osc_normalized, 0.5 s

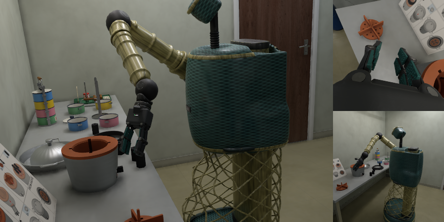R 545 394 193, 40 48 -78, 76 -65 0, 45. Base. Camera 686 1503 639, -23 -93 -27, -96 26 -8

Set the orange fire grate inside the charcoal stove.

[0.096, 0.480, -0.043, 0.118, -0.074, 0.533, 0.19, 0.000, 0.000, 0.000]
